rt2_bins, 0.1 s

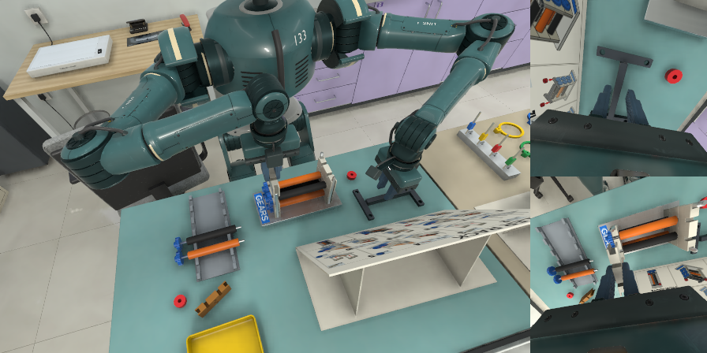R 337 -94 183, 0 -1 -100, 11 99 -1, 14. L 405 201 51, 0 0 -100, -100 7 0, 27. Base. Camera 690 -193 661, -59 14 -80, 32 95 -7

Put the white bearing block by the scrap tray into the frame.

0 127 129 128 128 128 128 237 128 128 128 128 128 128 192 128 128 128
